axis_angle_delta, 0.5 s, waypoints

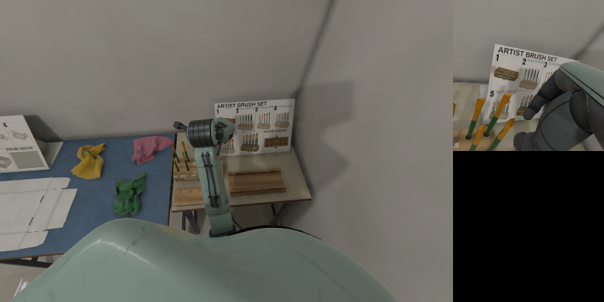R 421 377 1085, 2 17 -98, 99 15 5, 12, tips 19 34 149, 21 78 150, 8 53 89, -14 49 80. Base. Head 40 54. Camera 86 48 1677, 45 37 -81, 64 -77 0

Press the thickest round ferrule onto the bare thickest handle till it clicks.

position: -5.1 -5.1 -6.4; rotation: 0.78 0.36 0.52 10.7; gripper: 2.3; thumb: 0.0 -0.8 0.0; index: -0.1 0.8 0.0; middle: 0.0 0.0 -0.1; ring: 0.0 0.0 0.0
base: 0.0 0.0 0.0
head: -0.1 0.0
